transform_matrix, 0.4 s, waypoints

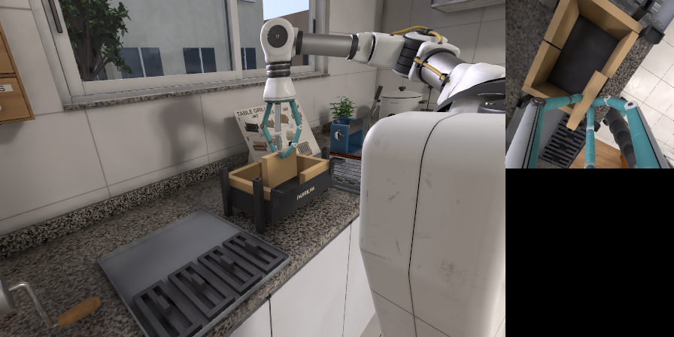R 483 -188 196, -2 0 -100, -99 -15 2, 12, tips 0 -22 199, 5 5 197, -7 5 197. Base. Camera -32 274 421, 77 -54 -35, -59 -80 -7
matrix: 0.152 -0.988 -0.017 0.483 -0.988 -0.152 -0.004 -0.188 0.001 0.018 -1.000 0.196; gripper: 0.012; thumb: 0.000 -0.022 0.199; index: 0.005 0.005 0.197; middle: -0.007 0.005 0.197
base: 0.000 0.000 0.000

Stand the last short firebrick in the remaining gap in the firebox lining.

matrix: 0.152 -0.988 -0.017 0.481 -0.988 -0.152 -0.003 -0.185 0.000 0.017 -1.000 0.142; gripper: 0.000; thumb: 0.000 0.003 0.190; index: 0.003 -0.012 0.193; middle: -0.004 -0.010 0.192
